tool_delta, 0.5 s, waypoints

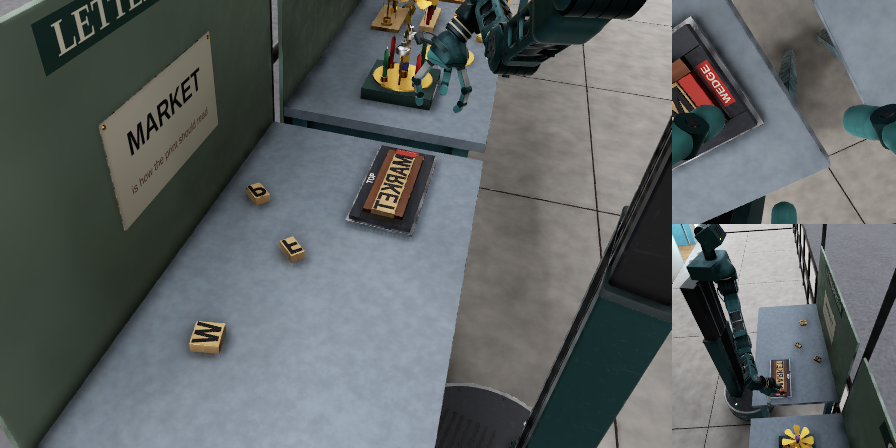R 279 679 1277, -2 100 -4, 98 3 22, 83, tips 0 -50 153, 43 25 152, -43 25 152. Base. Camera 1674, 3 65 76, 100 -4 0

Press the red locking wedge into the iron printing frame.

done
